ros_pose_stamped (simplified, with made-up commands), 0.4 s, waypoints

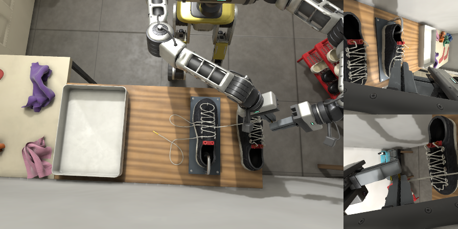R 549 190 1136, 24 71 -67, 17 -70 -69, 3. L 580 198 1144, 24 -71 -67, -24 -71 67, 3. Base. Camera 687 -129 1866, -18 -2 -98, -5 100 -1
right_pose: {position: {x: 0.5493, y: 0.1904, z: 1.1357}, orientation: {x: -0.912, y: -0.031, z: -0.143, w: 0.383}}
right_gripper: {position: 0.0031}
left_pose: {position: {x: 0.5795, y: 0.1978, z: 1.1437}, orientation: {x: 0.910, y: -0.066, z: 0.159, w: 0.377}}
left_gripper: {position: 0.0031}
base: {forward: 0.0000, left: 0.0000, turn_left: 0.000}

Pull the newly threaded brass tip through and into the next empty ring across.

right_pose: {position: {x: 0.5492, y: 0.1902, z: 1.1358}, orientation: {x: -0.912, y: -0.031, z: -0.143, w: 0.383}}
right_gripper: {position: 0.0001}
left_pose: {position: {x: 0.5795, y: 0.1978, z: 1.1436}, orientation: {x: 0.910, y: -0.066, z: 0.159, w: 0.377}}
left_gripper: {position: 0.0141}
